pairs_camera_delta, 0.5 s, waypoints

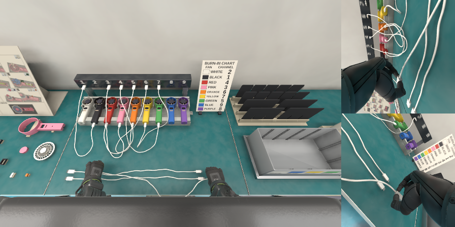R 175 284 599, 21 53 82, -14 -82 56, 3, tips 15 28 90, 15 48 92, 6 38 53, -8 36 47, -18 35 43. L -345 253 608, -67 31 67, -18 82 -55, 5, tips 15 -26 90, 15 -50 92, 6 -38 53, -9 -36 47, -18 -35 43. Base. Head 0 56. Camera 696, 0 -56 -83

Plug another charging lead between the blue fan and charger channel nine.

R: position x=-28 y=-63 z=-11 rotation rx=+0.0 ry=-10.5 rz=-15.3 grip=-2 thumb thumb_x=+1 thumb_y=+8 thumb_z=-3 index index_x=+1 index_y=-7 index_z=-3 middle middle_x=+0 middle_y=+0 middle_z=+0 ring ring_x=+0 ring_y=+0 ring_z=+0 little little_x=+0 little_y=+0 little_z=+0 | L: position x=+96 y=-98 z=+13 rotation rx=-1.0 ry=+12.8 rz=+14.1 grip=-5 thumb thumb_x=+2 thumb_y=-16 thumb_z=-9 index index_x=+4 index_y=+15 index_z=-10 middle middle_x=+0 middle_y=+0 middle_z=+0 ring ring_x=+0 ring_y=+0 ring_z=+0 little little_x=+0 little_y=+0 little_z=+0 | base forward=+0 left=+0 turn_left=+0.0
